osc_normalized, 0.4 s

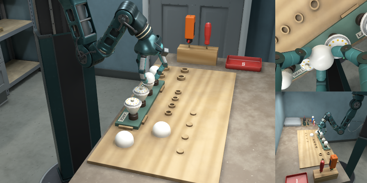R 353 191 133, 1 0 -100, -34 -94 0, 39, tips 0 -27 152, 25 15 152, -24 14 152. Base. Camera 1313 -286 642, -81 36 -47, 42 91 -3

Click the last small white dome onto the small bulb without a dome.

[-0.301, 0.142, -0.095, -0.002, -0.006, 0.214, 0.67, 0.000, -0.012, 0.001, 0.006, 0.000, 0.000, -0.006, 0.006, 0.000, 0.000, 0.000, 0.000]
